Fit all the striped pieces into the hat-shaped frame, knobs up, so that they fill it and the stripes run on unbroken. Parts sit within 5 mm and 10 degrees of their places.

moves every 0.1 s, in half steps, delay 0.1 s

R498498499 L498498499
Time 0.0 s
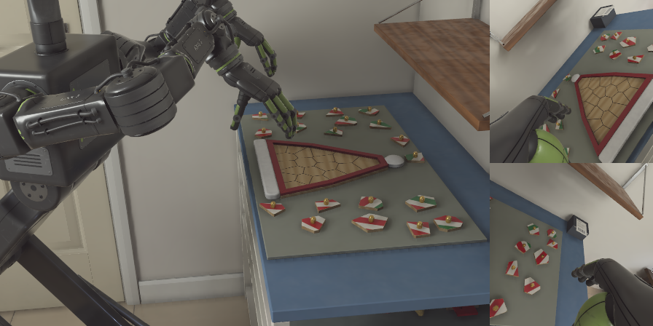C526 R503628545500600500596500473096t515488623i521606624m504606625r487607622l472604602e456587478 L495633648500600499403500526096t515512623i521394624m504394625r487393622l472396602e428633691

Lm500502500
Li498500500m500519499r500511501l500502501
Li496500500m500544485r500542494l502524507
Li495500500m502555462r502563467l506554496
Lm502540457r503550448l507561468
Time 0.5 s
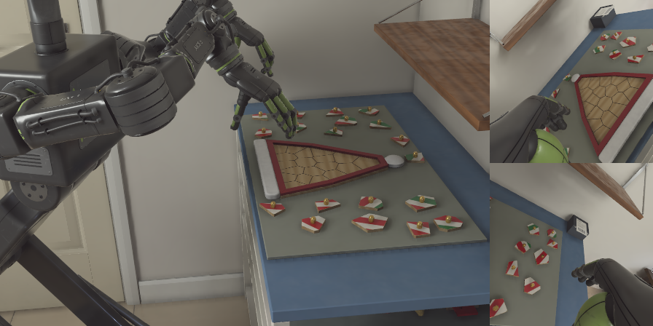C526 R503628545500600500596500473096t515488623i521606624m504606625r487607622l472604602e456587479 L495633648500600499403500526085t515512623i518395624m504429617r487424620l473412608e428633691

Li498500500m502517470l505538455
Lm501504487l501511465
Lm500501494l500500486
Lm500500495r500499495l501500495
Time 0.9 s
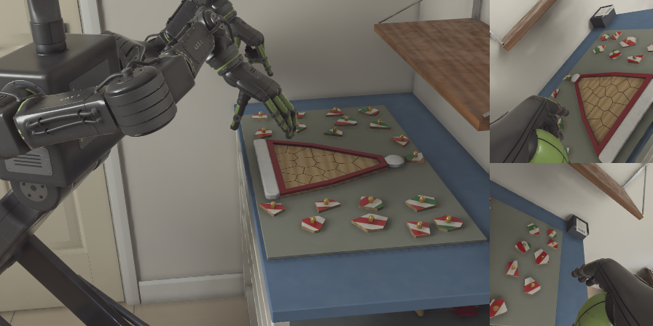C526 R503628545500600500596500473096t515488623i521606624m504606625r487607622l472604602e456587479 L495633648500600499403500526071t515512623i515395624m506457578r490461571l478462564e428633691

Rm500498500 Ll501499497
Ri498500500m500481499r500489501l500498501 Lr500500498l501499499
Ri496500500m500456485r500458494l502476507 Lr500500499l500499499
Ri495500500m502445462r502437467l506446496
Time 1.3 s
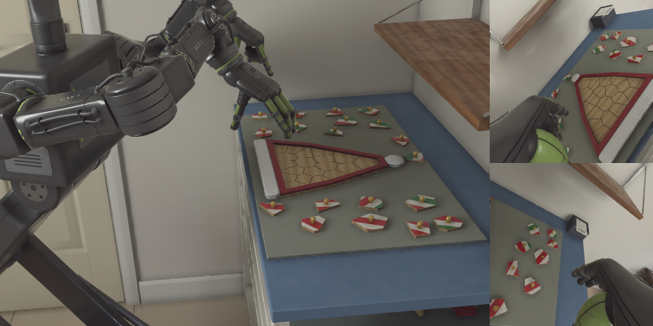C526 R503628545500600500596500473096t515488623i520606624m504593625r487599622l472602603e456587479 L495633648500600499403500526072t515512623i515394624m506456574r490460567l479462561e428633691

Rm502460457r503450448l507439468
Ri498500500m502483470l505462455
Rm501496487l501489465
Rm500499494l500501487
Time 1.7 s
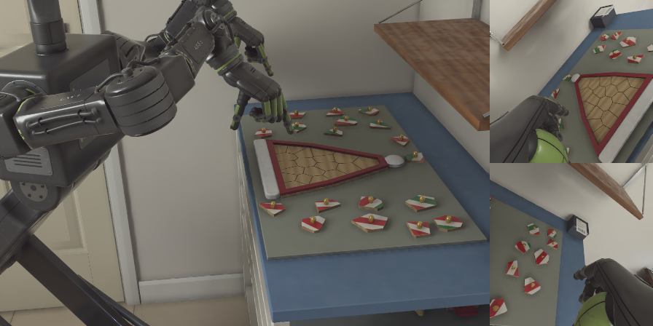C526 R503628545500600500596500473071t515488623i516605624m506544580r490539572l479537570e456587479 L495633648500600499403500526072t515512623i515394624m506456574r490460566l479461560e428633691

Rm500500495r500501495l501500495
Rl501501496 Le504508498
Rr500500498l501500498 Le513518491
Rr500500499l500501499 Le516524489
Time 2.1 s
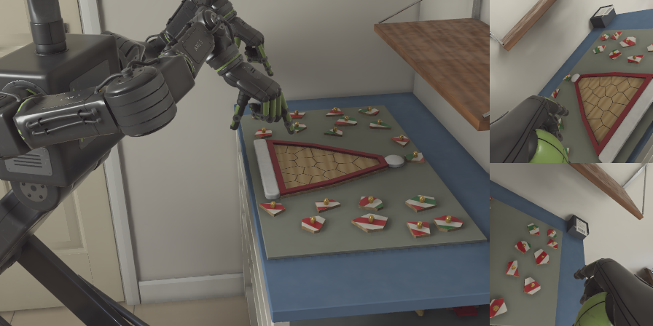C526 R503628545500600500596500473072t515488623i515605624m506544574r490540567l479538560e456587479 L495633648500600499403500526072t515512623i515394624m506456574r490460566l479461560e429633691

Le520526487
L496498500e525528483
Le526528481
Le526526481
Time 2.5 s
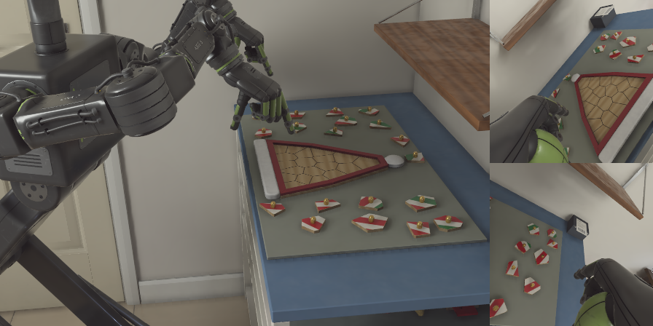C526 R503628545500600500596500473072t515488623i515606624m506544574r490540566l479539560e456587479 L495633648500600499404500526072t515512623i515394624m506456574r490460566l479461560e433639688

R496500495t500508502i500493502 L500500496t500492502i500507502e524524482
R496506483500502500500t500512501i500489501 L507506485t500488501i500511501e522518484
R496518466500506500500t500512501i500487501 L517514470t500488501i500513501e515508491
R494534444500512500500t500511500i500488500 L532528447500502500500t500489500i500512500
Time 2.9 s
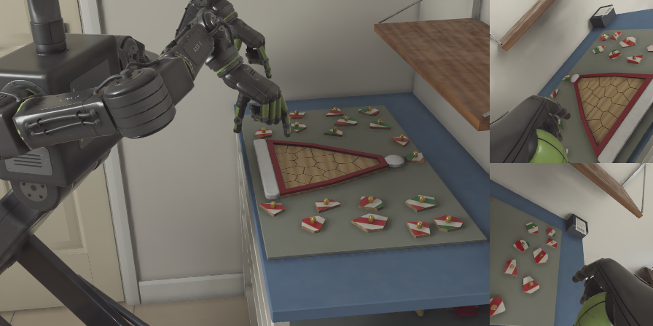C526 R503629543500600500596500472057t515497625i515596626m506544574r490540566l479539560e456588478 L497634646500600499404500526057t515503625i515404626m506456574r490460566l479461560e439643684

R492544424500516500500t500511500i500488500 L544538428500504500500t500489500i500512500
R491550414500518500500t500511500i500488500 L551544421501504498500t500489500i500512500
R490548413500518500500t500511500i500488500 L552544419501504498500t500489500i500512500e529462507
R490548413500518500500t500510500i500488500 L551544421498504499500t500490500i500512500e547488485
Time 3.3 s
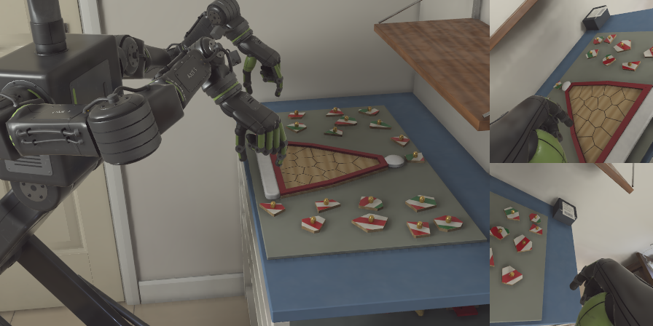C526 R502639527500600500592500461037t515510625i515581625m506544574r490540566l479539560e451594467 L506643631499600500404499529037t515490625i515419625m506456574r490460566l479461560e442638686

R491548414500518500500t500509500i500488500 L551544421498504499500t500491500i500512500e566536452
R492550409500520500500t500509500i500495500 L554546416498504499500t500491500i500505500e575558432
R491552399500522500500t500510500i500495500 L561548406498506499500t500490500i500505500e574556422
R488554393500522500500t500502499i500495499r500500499l500500499 L565550399498506499500t500499499i500505499l500500499e570550414
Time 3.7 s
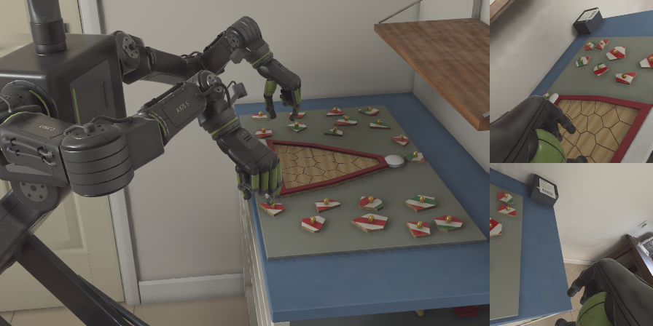C526 R500650508500600500585500448019t515522625i516569626m506544574r490540566l479539560e443600455 L518653614499600500405499533019t515478625i516431626m506457574r490460566l479461560e455642677

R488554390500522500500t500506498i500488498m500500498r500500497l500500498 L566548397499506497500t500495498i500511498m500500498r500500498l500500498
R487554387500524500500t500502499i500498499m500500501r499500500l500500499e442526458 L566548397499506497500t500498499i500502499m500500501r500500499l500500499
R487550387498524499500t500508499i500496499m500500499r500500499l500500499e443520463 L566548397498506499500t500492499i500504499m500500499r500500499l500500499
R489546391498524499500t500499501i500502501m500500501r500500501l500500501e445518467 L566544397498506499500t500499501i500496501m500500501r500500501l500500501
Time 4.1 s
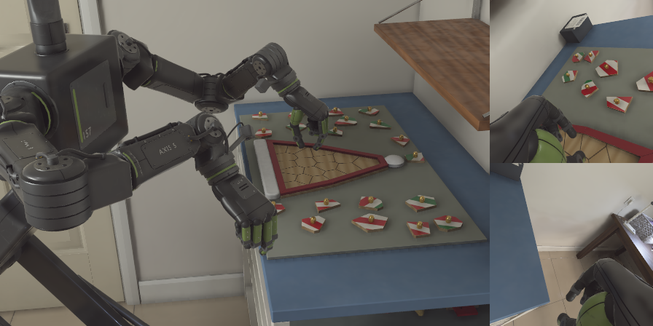C526 R498662484499600500575501434010t515528623i516562624m506543574r490540565l479539559e430607444 L532663591499600500407499538011t515473623i516438624m506457574r490460565l479461559e469651658

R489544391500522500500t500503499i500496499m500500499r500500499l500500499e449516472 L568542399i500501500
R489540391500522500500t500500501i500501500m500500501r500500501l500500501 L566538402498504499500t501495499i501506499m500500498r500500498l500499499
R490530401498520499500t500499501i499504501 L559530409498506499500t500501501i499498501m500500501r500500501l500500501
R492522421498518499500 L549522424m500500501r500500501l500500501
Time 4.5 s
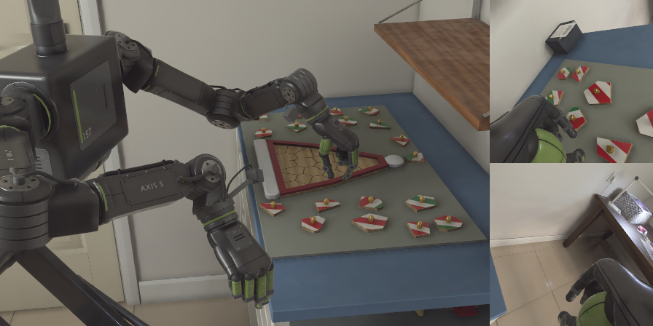C526 R496672460499600500563501422007t515530624i516561624m506543574r490540565l478539559e418610438 L547672570499600500409499541005t516469623i516440624m506457573r490460565l478461559e479653637

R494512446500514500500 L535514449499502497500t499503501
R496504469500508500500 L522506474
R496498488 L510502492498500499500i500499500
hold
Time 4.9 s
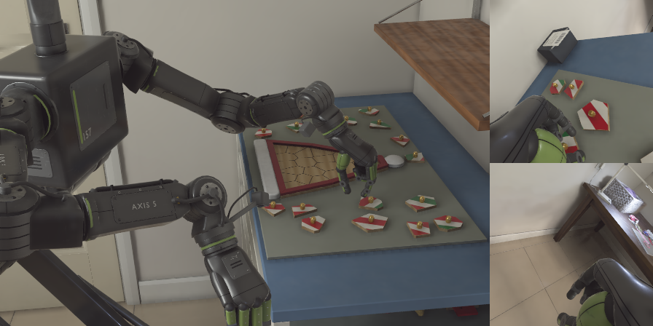C526 R495675449499600500556500417011t515528625i515565626m506544574r490540566l478539559e413612436 L553674559500600500410500543011t515472625i515435626m506457574r490460566l478461560e483651625

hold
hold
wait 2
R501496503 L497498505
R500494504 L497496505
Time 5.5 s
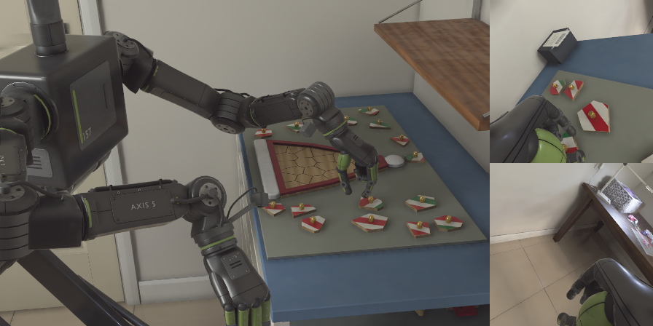C526 R495675449500600500556500417011t515528625i515565626m506544574r490540566l478539559e413612436 L554675559500600500410500543011t515472625i515435626m506457574r490460566l478461560e483651625

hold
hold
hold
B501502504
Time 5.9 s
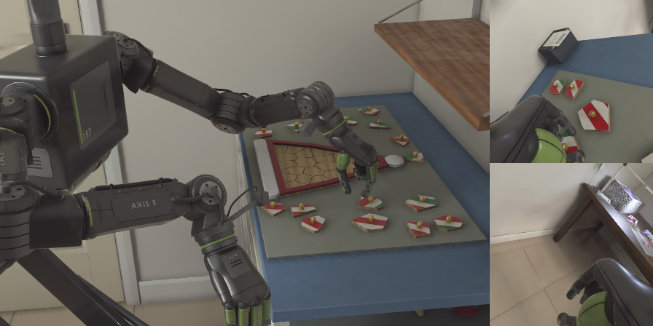C526 R495674450500600500556500417011t515528625i515565626m506544574r490540566l478539559e413612436 L553674560500600500410500543011t515472625i515435626m506457574r490460566l478461560e483651625

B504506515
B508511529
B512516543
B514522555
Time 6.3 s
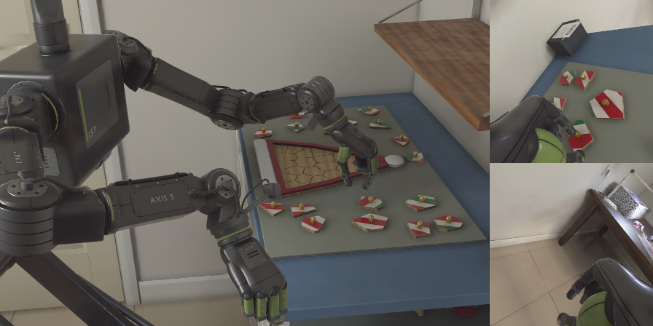C526 R504674458500600500561500421011t515528625i515565626m506544574r490540566l478539559e421612439 L556674571500600500407500538011t515472625i515435626m506457574r490460566l478461560e483651630

B516526564
B518528570
B519529574
B518529573
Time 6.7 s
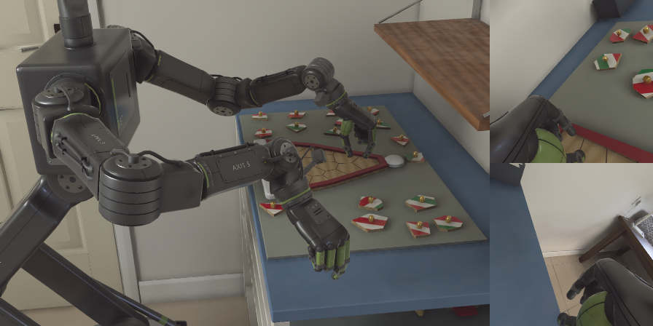C526 R530674487500600500574500432011t515528625i515565626m506544574r490540566l478539559e453612455 L562674607500600500402500521011t515472625i515435626m506457574r490460566l478461560e479651655

B517527570
B516525564
B514521555
B511516542
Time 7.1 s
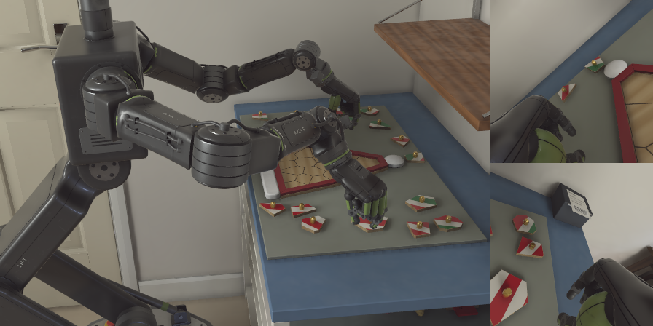C526 R555674531500600500587500451011t515528625i515565626m506544574r490540566l478539559e485612480 L559674656500600499400500499011t515472625i515435626m506457574r490460566l478461560e468651681

B508511529
B504506514
hold
hold
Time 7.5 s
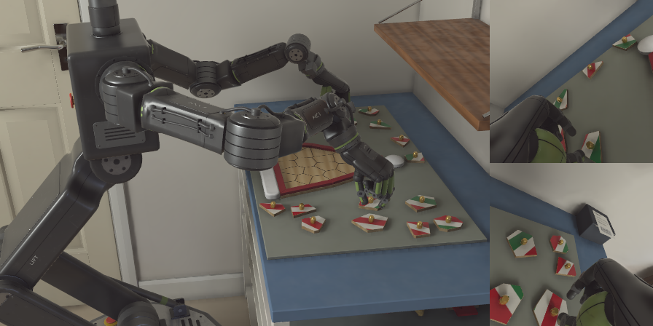C526 R561674547500600499590500457011t515528625i515565626m506544574r490540566l478539559e497612493 L556675671500600499400500491011t515472625i515435626m506457574r490460566l478461560e462651692

hold
hold
hold
hold
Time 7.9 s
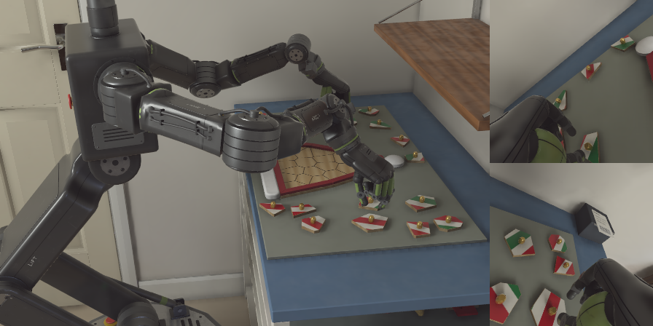C526 R561674546500600500590500457011t515528625i515565626m506544574r490540566l478539559e497612493 L556674670500600500400500491011t515472625i515435626m506457574r490460566l478461560e462651691

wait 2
L497498501
hold
R498496511500498500500 L498498503500502500500
R496494524500494500500 L495496508500504500500
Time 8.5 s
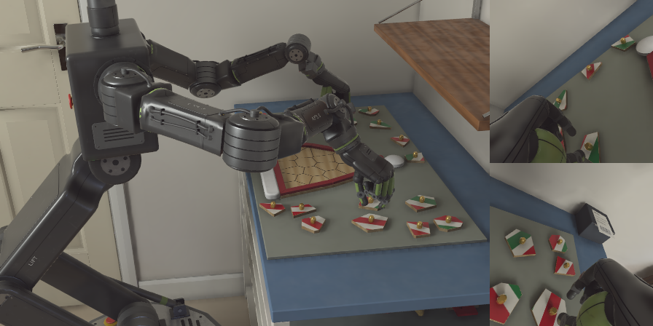C526 R561674546500600500590500457011t515528625i515565626m506544574r490540566l478539559e497612493 L556674670500600500400500491011t515472625i515435626m506457574r490460566l478461560e462651691

R494492551500488500500 L492494516500508500500
R492490578500482500500 L488496523500512500500
R492488604500476500500 L484496532498516499500
R491488621500470500500e544494569 L481496537498520499500
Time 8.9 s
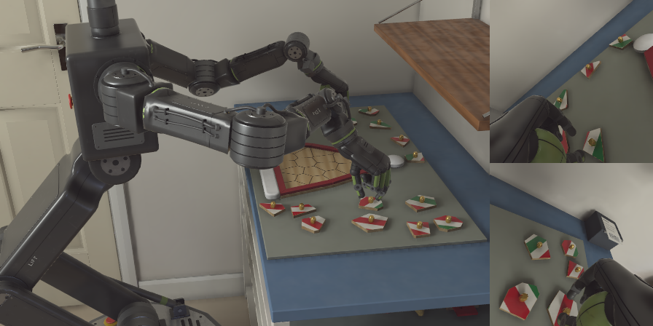C526 R560673556499600500594500465011t515528625i515565626m506544574r490540566l478539559e501612498 L554674673500600500400500497011t515472625i515435626m506457574r490460566l478461560e461651694

R490488627500468500500e543492578 L481496537500520500500
R490486627501468498500e540496583 L481496537500520500500
R490488627501470498500e535500587 L481494537498520499500
R488490626500468500500e529500588 L481498537500522500500
